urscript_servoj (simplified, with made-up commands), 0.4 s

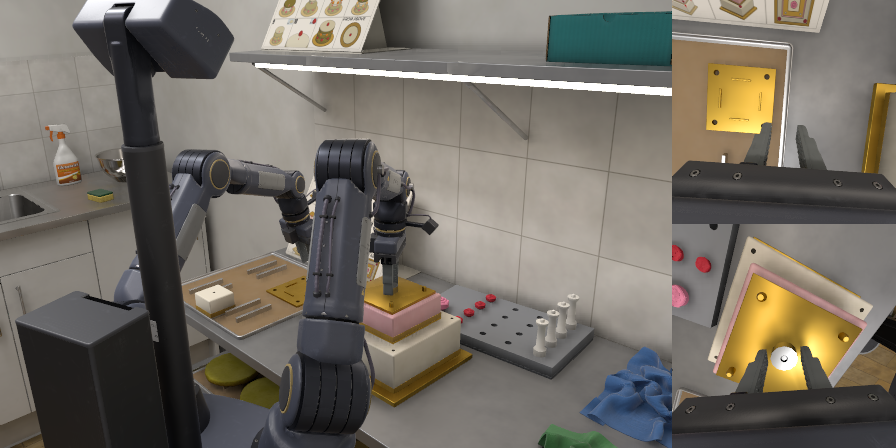R joints -39 42 -33 77 2 70 89, 528 -97 185, 0 0 -100, -98 -21 0, 40. L joints -14 50 -22 60 2 57 -21, 666 197 141, 24 -8 -97, -33 -94 0, 30. Torso joints 532. Base. Camera -573 -590 749, 82 47 -33, 48 -87 -3
right: servoj([-0.6779, 0.7355, -0.5828, 1.3515, 0.0374, 1.2149, 1.5571])
right: rq_move(163)
left: servoj([-0.2429, 0.8786, -0.3886, 1.0474, 0.0402, 1.0012, -0.3713])
left: rq_move(186)
set_torso([0.532])
set_base([0.000, 0.000, 0.0000])

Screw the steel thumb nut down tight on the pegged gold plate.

right: servoj([-0.5576, 0.6942, -0.3751, 1.3529, -0.1087, 1.2178, 0.8048])
set_base([0.000, 0.000, 0.0002])
